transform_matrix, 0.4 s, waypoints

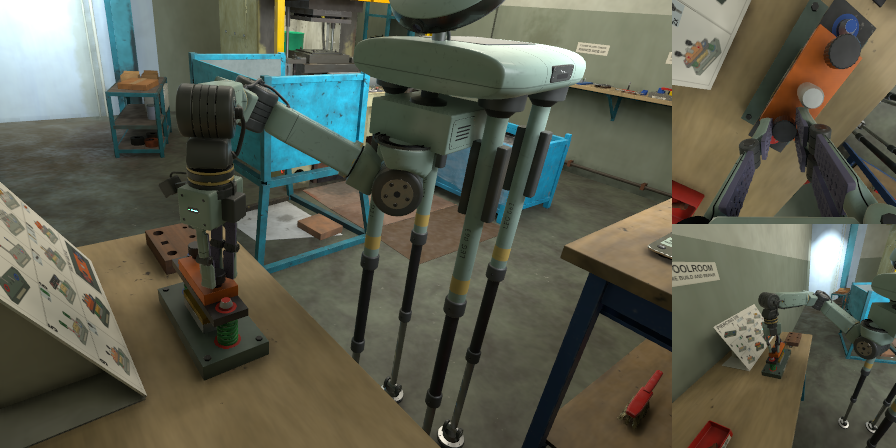R 693 3 140, 0 0 -100, -92 -38 0, 25. Base. Camera 1000 522 523, -67 -60 -44, -69 72 7
matrix: 0.383 -0.924 0.003 0.693 -0.924 -0.383 -0.004 0.003 0.005 -0.001 -1.000 0.140; gripper: 0.025
base: 0.000 0.000 0.000

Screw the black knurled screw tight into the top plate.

matrix: -0.148 -0.989 0.002 0.692 -0.989 0.148 0.003 0.005 -0.004 -0.002 -1.000 0.141; gripper: 0.020
